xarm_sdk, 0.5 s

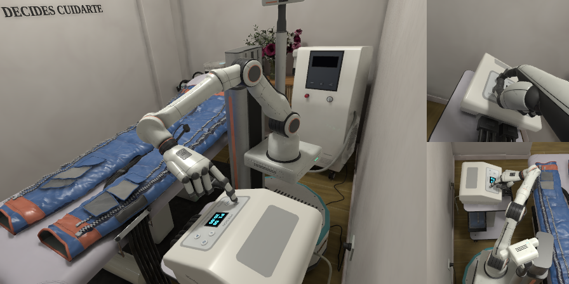R 128 -570 797, 27 8 -96, 96 0 27, 0, tips 46 111 134, 41 155 173, 8 57 91, -14 53 84, -31 53 78. Camera 597 -951 1303, -66 59 -46, 70 70 -10
arm.set_servo_cartesian([128.0, -569.8, 796.6, 164.2, -4.2, 90.9])
arm.set_gripper_position(0)
arm.move_thumb(46.3, 110.8, 134.4)
arm.move_index(41.5, 154.5, 172.7)
arm.move_middle(7.7, 57.5, 90.8)
arm.move_ring(-13.9, 53.5, 83.6)
arm.move_little(-31.4, 53.2, 77.5)

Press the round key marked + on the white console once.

arm.set_servo_cartesian([105.4, -587.8, 878.5, 165.2, -3.9, 90.9])
arm.move_thumb(47.0, 110.5, 134.8)
arm.move_index(40.7, 156.2, 172.6)
arm.move_middle(7.7, 56.7, 91.5)
arm.move_ring(-14.2, 53.9, 83.1)
arm.move_little(-30.9, 53.0, 78.3)
